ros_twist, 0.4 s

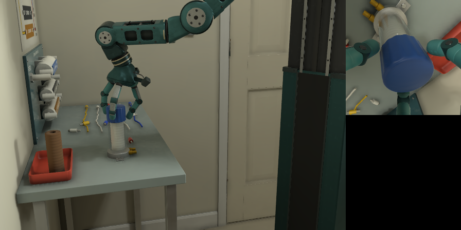R 443 -347 138, 25 -5 -97, 94 -21 26, 67, tips 0 -42 152, 36 21 152, -36 21 152. Base. Camera 977 670 440, -57 -77 -27, -80 60 -2

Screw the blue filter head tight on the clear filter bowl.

twist: {linear: {x: 0.001, y: 0.000, z: -0.001}, angular: {x: 0.00, y: 0.00, z: 2.00}}
gripper: {position: 0.068}
thumb: {thumb_x: 0.000, thumb_y: 0.000, thumb_z: 0.000}
index: {index_x: 0.000, index_y: 0.000, index_z: 0.000}
middle: {middle_x: 0.000, middle_y: 0.000, middle_z: 0.000}
cmd_vel: {linear: {x: 0.000, y: 0.000}, angular: {z: 0.000}}
